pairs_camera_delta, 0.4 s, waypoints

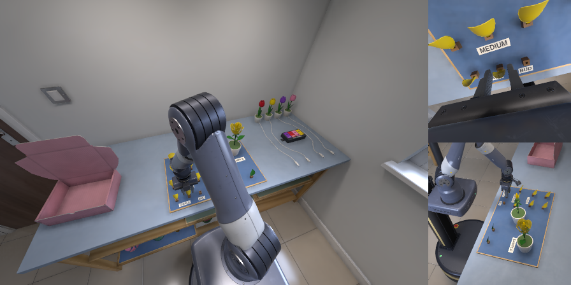R -134 252 735, 3 75 66, 95 -23 22, 33. Base. Camera 751, 0 -71 -70

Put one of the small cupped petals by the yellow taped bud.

position x=+0 y=+2 z=+0 grip=-5
